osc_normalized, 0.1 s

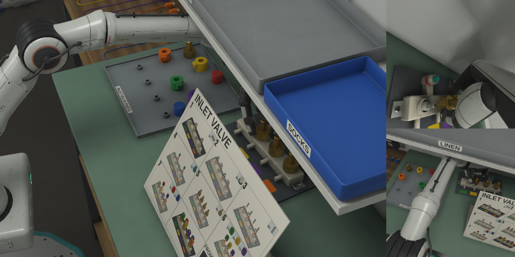R 806 -38 66, -14 -40 -91, 93 -37 2, 16, tips 21 39 177, 22 90 178, 10 64 89, -15 61 79, -31 60 72. Base. Camera 407 -1131 1130, 14 72 -68, 98 -22 -3

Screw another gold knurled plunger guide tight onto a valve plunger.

[0.000, 0.000, 0.000, 0.002, -0.002, -0.139, 0.98, 0.000, 0.000, 0.000, 0.000, 0.000, 0.000, 0.000, 0.000, 0.000, 0.000, 0.000, 0.000, 0.000, 0.000, 0.000, 0.000, 0.000, 0.000]
